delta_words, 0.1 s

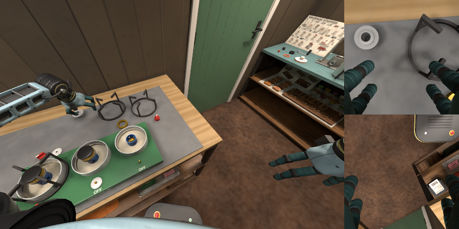R 371 392 104, 0 100 -1, -99 0 11, 112, tips 19 -66 131, 19 66 131, -19 66 131, -19 -66 131. L -449 483 440, -14 92 36, 92 -1 38, 72, tips 18 44 131, 19 -44 131, -19 -44 131, -19 44 131. Base. Camera 612, 0 77 64, 100 0 0

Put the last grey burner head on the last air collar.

R right 0i500500500m500500500r500500500 L left 60 down 10 away 31 tipaway 2 ccw 3 tipleft 2 open 1t500500500i500500500m500500500r500500500 B500500500
